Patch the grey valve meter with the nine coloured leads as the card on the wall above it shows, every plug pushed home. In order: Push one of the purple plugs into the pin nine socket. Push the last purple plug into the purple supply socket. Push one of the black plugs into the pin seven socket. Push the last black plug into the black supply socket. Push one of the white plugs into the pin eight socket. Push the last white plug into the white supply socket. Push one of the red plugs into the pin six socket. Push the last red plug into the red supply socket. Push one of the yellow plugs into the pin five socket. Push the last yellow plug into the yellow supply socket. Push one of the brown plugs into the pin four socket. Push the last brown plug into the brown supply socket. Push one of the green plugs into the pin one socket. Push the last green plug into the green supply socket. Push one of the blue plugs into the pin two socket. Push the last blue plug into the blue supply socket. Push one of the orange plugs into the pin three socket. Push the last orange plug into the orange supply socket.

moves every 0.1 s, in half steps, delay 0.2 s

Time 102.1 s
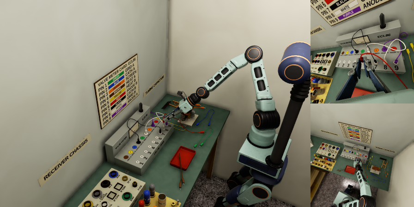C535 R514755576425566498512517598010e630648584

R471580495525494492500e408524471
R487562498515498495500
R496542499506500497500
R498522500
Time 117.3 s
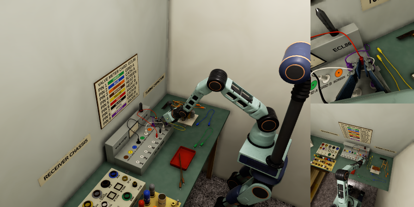C535 R505781613441564549564501577010e579664544

R498526500492500487500
R498524500492500489500
R500516500495500495500
R502508498500500500500
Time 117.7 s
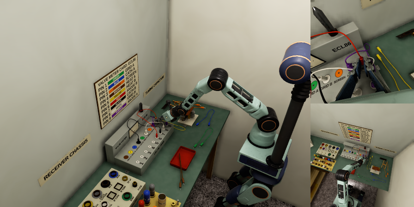C535 R504781614444568547565500576010e580663545

R504502497500500502500
R502498498500498502500
R502496500
hold
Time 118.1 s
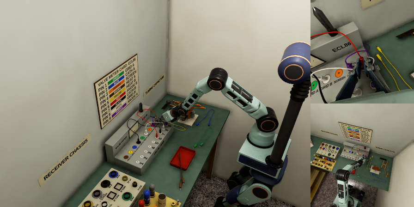C535 R504781614443567547564501577010e581662545

R502496498
hold
hold
R502496498500500500512
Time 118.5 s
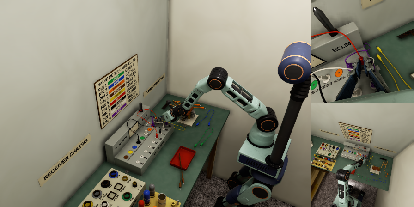C535 R504781614443567547564501577010e581662546

hold
hold
hold
R506488497
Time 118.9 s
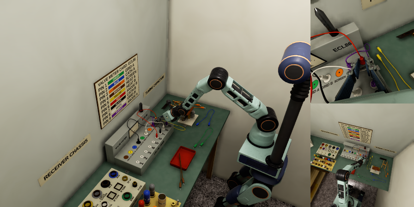C535 R505781613443567547564501577023e581662545

R514462489
R520448484506496497500
R518452485512486490500
R514464489518478485500
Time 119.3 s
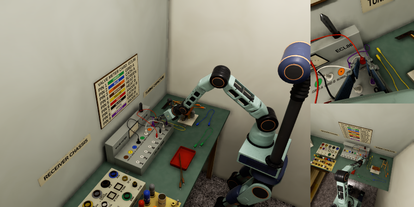C535 R507774612442567547563499578023e585657543

R513470496519474482500
R511472496521474482500
R510470496523474482500
R510470498521474482500
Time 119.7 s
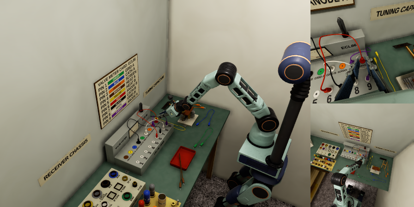C535 R510767610442567546547481586023e590651539

R509470503521474482500
R509472507521474482500
R509472505521474482500
R510472508521474482500
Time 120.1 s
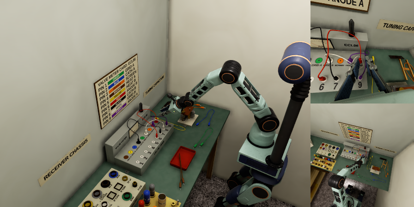C535 R512760610443568546526461589023e594647537

R506474513522472484500
R505476519522474484500
R504478524521474482500
R504482526521474482500
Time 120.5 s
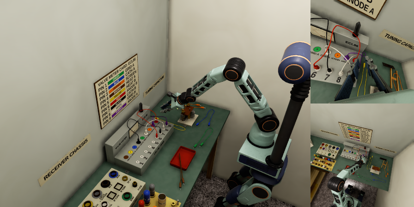C535 R514755612442568545504447585023e597645537

R503486528522472484500
R499488529522472484500
R499490529522474484500
R499494531522474484500
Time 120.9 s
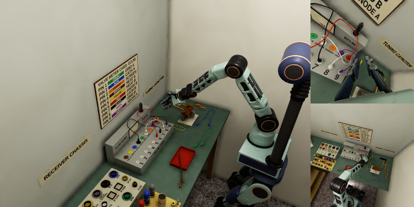C535 R514751618442568545478434572023e601643543

R499502531521474482500
R500508533521474482500
R499510529520472484500
R498514525520472484500
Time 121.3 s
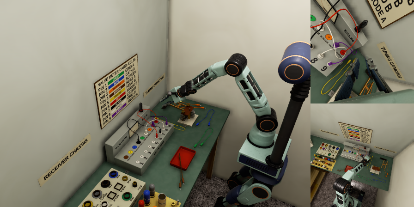C535 R514751624443569544458429557023e601644547

R498520525522474484500
R498524521522474484500
R499524518522472484500
R501526518522472484500
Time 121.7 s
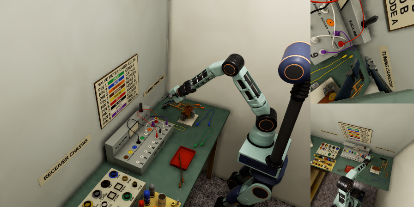C535 R514755630442569543438428532023e598647553

R500528512522474484500
R498528513522474486500
R500528512522474486500
R500530512522474484500
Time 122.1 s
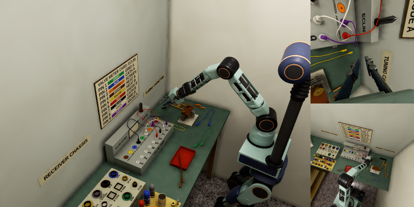C535 R514761633442569542425434506023e592652552

R499530508522472484500
R499530508522472484500
R501530508522472484500
R501530506522474484500
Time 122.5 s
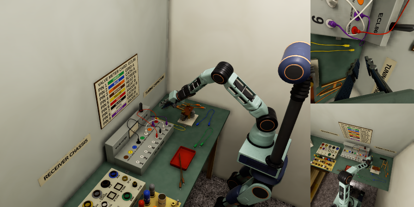C535 R514767635442570541420443483023e587657551

R499532506524474484500
R499530506522474486500e466542480
R501530504522472486500e466542482
R501530504522472486500
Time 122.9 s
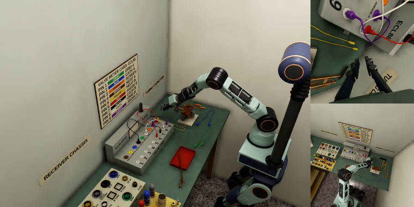C535 R514774637442570541419458458023e581664549

R499532504522472484500
R499532504522474484500
R501530504522474486500
R501530504522474486500
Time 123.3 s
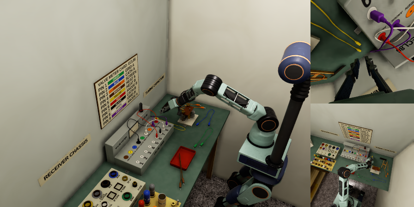C535 R514780638442571540427475437023e574673546

R501532506522472484500
R501532504520476486500
R501532504513484492500
R500524502508492497500
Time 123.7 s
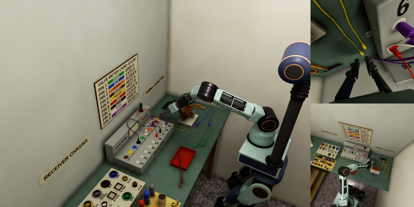C535 R514787639442571540440495421023e569681544

R500512502
hold
hold
hold
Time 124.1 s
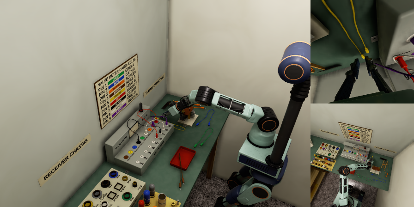C535 R514791639441570540444500417023e567688543

hold
R480504514500490500500
R462510529500482500500
R457526534500480500500
R466536524500482500500
R480536512
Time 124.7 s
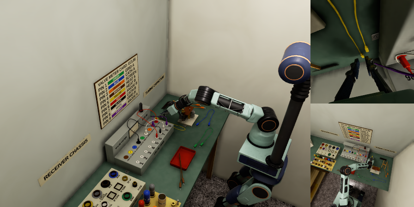C535 R510792642439571536449500414023e567690548

R493528505
R500514500
hold
hold
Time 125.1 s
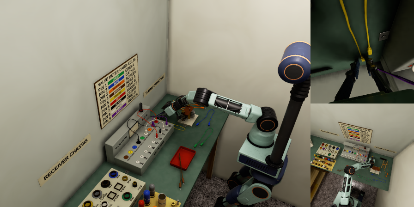C535 R505799646436571531456500410023e566698555

R500504500498500500477
hold
hold
hold
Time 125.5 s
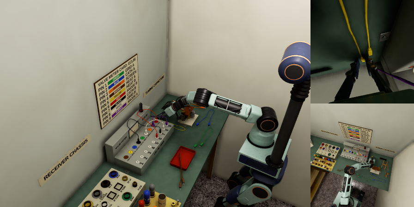C535 R505799646436570531456500410023e567698555

hold
hold
hold
hold
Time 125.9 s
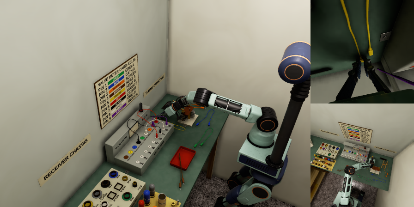C535 R505799646436570531456500410011e567698556

R497476496498502500500
R497448496494504501500
R500414500489510504500
R502398502483516507500e525424492
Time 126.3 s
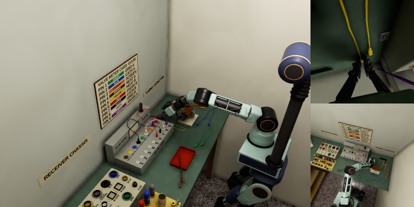C535 R505796645436570531455499410010e567694555

R500390502481520507500e529424489
R500388500481520507500e530426489
R500386498479520510500
R502386498479520510500
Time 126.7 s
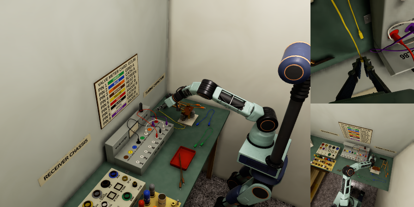C535 R505778646436571530447488416010e572681553

R501390496479520508500
R501386496479520508500
R503384495479520510500e528454477
R505390493481520509500
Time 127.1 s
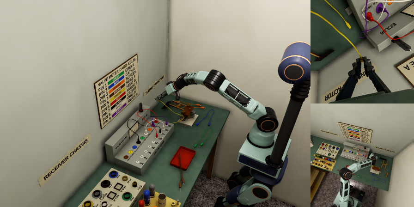C535 R506753645436571529436472428010e579666550

R505388491479520510500
R507386491479520508500
R508388490479520508500
R508388486479522510500
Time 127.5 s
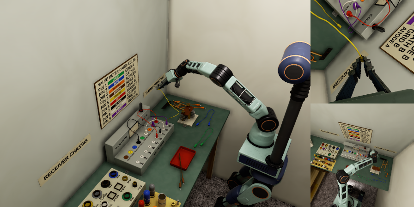C535 R507729643435571529429458444010e586657545

R510390486479520510500
R512386486479520508500
R512388486479520508500e517486493
R511390484479520510500
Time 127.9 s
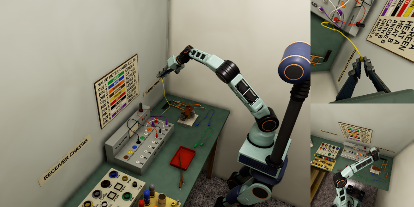C535 R509704641435571528425446462010e592650542

R519396478479520510500
R530396472479520508500
R542406460479520508500
R552418450479520508500
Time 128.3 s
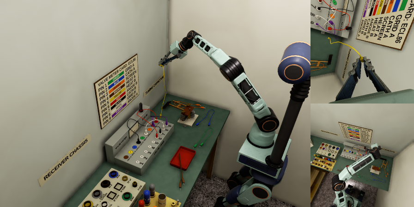C535 R513678636435571527424436486010e598645540

R567438440479520508500
R576458434481520507500
R581480429479520508500e566470424
R583498429479518506500e542488417
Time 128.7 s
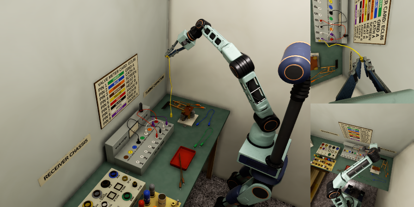C535 R523663627434571527428431504010e607639533

R579512429478518504500e529500412
R581520429478520504500
R583530427479520506500
R579540427481518505500
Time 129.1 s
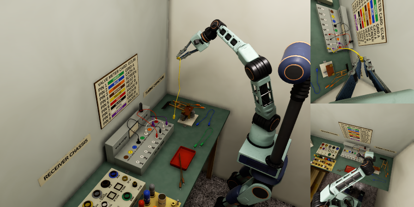C535 R541661612434570526434429525010e618635515

R571552429479520506500
R561564432478520504500e499540423
R550580438478520504500
R539590446478520504500
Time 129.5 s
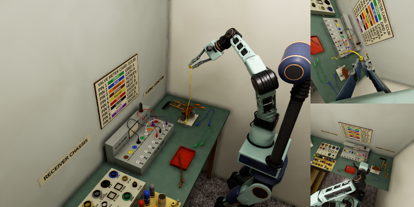C535 R558669596433570525444430545010e619641494

R525602455479520506500
R512608461479520506500e492536457
R494606467479518506500e494530467
R480606469478520504500e491530471
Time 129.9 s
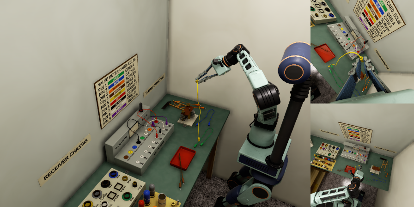C535 R566691583433570524458437565010e618652478

R464600470480520503500
R450592470481520505500
R436588471479520508500e496512489
R426580474479520508500e493504497
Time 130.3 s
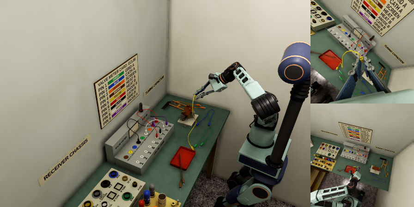C535 R560713577433571523471447580010e615659472

R419568476479520506500
R411560477479520506500
R402554476481520507500
R401550479481520507500
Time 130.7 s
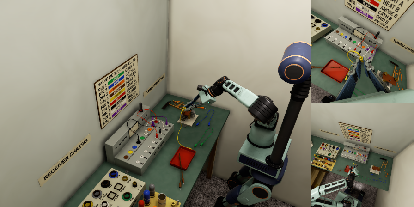C535 R546728572433571522485458589010e613660472

R401552479479520508500e453532508
R403554480479520508500e451536509
R407560482479520508500e449538511
R409566481479520508500e447542513
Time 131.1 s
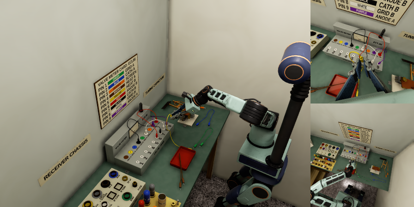C535 R523741567433571522503473596010e601667474

R420576484479520508500e449548513
R432586485479520508500e449554513
R454588490483518507500e457552510
R475584494485514507500e464552504
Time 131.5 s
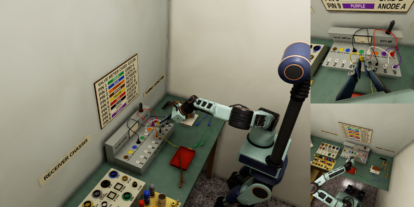C535 R507754564433572521517487598010e593674477

R489562498490508504500e474544503
R496540501
R498522500
R498510500
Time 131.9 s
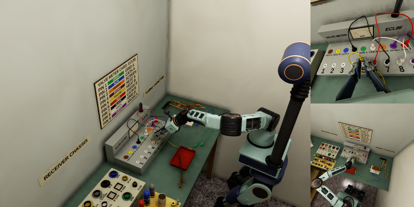C535 R500773562433571520528499596010e585686478

hold
hold
hold
hold
hold
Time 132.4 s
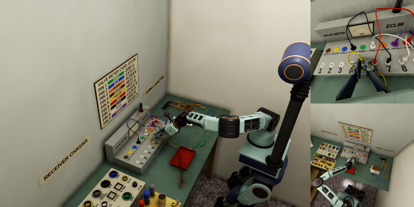C535 R500775563433571520528499596010e584687478

R499504496498500502500
R501510494
R501512496498500500500
R500512500
R500512502
R500512500
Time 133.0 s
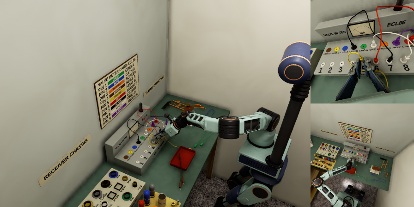C535 R500777562432571519528500596010e584688478

R500510500
R500510500
hold
hold
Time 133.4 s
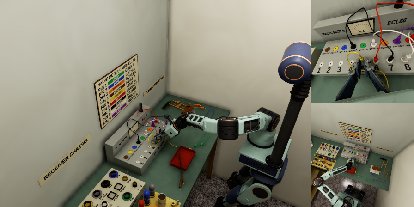C535 R500778562432570519528500596010e583690478

R500516500
R500524500e494520499
R500530500e492526499
R500534500e492526499
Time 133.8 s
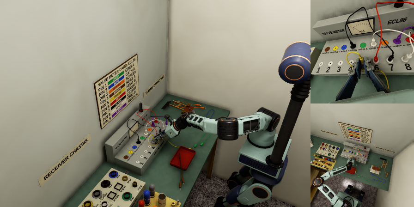C535 R500780562431570519528500596010e583692478

R498534500
R498530498
R498526500499500492500
R498526500498500490500
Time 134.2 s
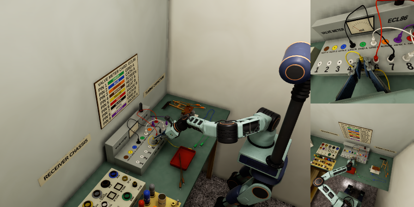C535 R500781562430569520528501596010e582694477

R498526500498500488500
R498524500
R498516500
R500506500498500498500
